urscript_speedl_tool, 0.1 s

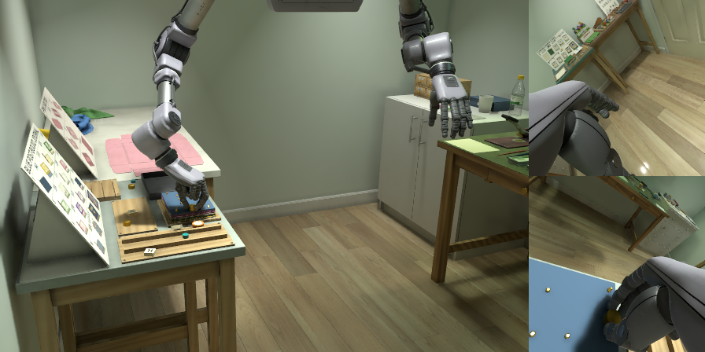R -202 551 1315, -1 100 1, 100 1 -7, 13, tips 14 33 124, 22 62 125, 5 60 125, -12 42 57, -27 39 53. L 465 329 1312, 0 100 0, -8 0 100, 96, tips 15 12 123, 26 -105 124, 5 -106 125, -16 -106 122, -40 -102 103. Base. Camera 595, 0 33 94, 100 0 0

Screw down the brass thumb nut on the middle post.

speedl(in_tool([0.000, 0.004, 0.004, 0.00, 0.02, 2.11]), a=5) # right
rq_move(254) # right
set_thumb([0.000, 0.000, 0.000]) # right
set_index([0.000, 0.000, 0.000]) # right
set_middle([0.000, 0.000, 0.000]) # right
set_ring([0.000, 0.000, 0.000]) # right
set_little([-0.002, 0.006, -0.010]) # right
speedl(in_tool([0.000, 0.000, 0.000, 0.00, 0.00, 0.00]), a=5) # left
rq_move(0) # left
set_thumb([0.000, 0.000, 0.000]) # left
set_index([0.000, 0.000, 0.000]) # left
set_middle([0.000, 0.000, 0.000]) # left
set_ring([0.000, 0.000, 0.000]) # left
set_little([0.000, 0.000, 0.000]) # left
set_base([0.000, 0.000, 0.00])
